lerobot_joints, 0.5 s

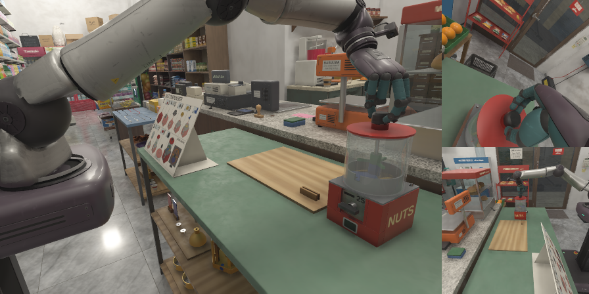R joints 24 63 47 42 104 -99 -71, 679 -209 264, 0 0 -100, -27 -96 0, 30, tips 15 24 124, 24 69 125, 7 69 125, -10 41 61, -22 40 55. Torso joints 720. Base. Camera 128 -511 391, 45 84 -31, 87 -50 -7
{"j1.pos": 24.2, "j2.pos": 62.9, "j3.pos": 47.1, "j4.pos": 41.9, "j5.pos": 104.3, "j6.pos": -99.3, "j7.pos": -71.2, "grip.pos": 32, "thumb_x.pos": 15.0, "thumb_y.pos": 23.7, "thumb_z.pos": 124.1, "index_x.pos": 23.6, "index_y.pos": 69.3, "index_z.pos": 125.1, "middle_x.pos": 6.6, "middle_y.pos": 68.8, "middle_z.pos": 125.4, "ring_x.pos": -9.8, "ring_y.pos": 41.2, "ring_z.pos": 61.0, "little_x.pos": -21.7, "little_y.pos": 40.5, "little_z.pos": 54.7, "t1.pos": 720.2, "forward.pos": 0.0, "left.pos": 0.0, "turn_left.pos": 0.0}

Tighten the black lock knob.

{"j1.pos": 50.4, "j2.pos": 53.5, "j3.pos": 62.5, "j4.pos": 75.1, "j5.pos": 100.8, "j6.pos": -56.1, "j7.pos": -118.6, "grip.pos": 34, "thumb_x.pos": 15.2, "thumb_y.pos": 23.1, "thumb_z.pos": 123.9, "index_x.pos": 23.7, "index_y.pos": 71.0, "index_z.pos": 125.3, "middle_x.pos": 6.3, "middle_y.pos": 70.2, "middle_z.pos": 125.5, "ring_x.pos": -9.9, "ring_y.pos": 41.2, "ring_z.pos": 61.3, "little_x.pos": -21.2, "little_y.pos": 40.5, "little_z.pos": 54.1, "t1.pos": 720.1, "forward.pos": -0.1, "left.pos": 0.0, "turn_left.pos": 0.0}
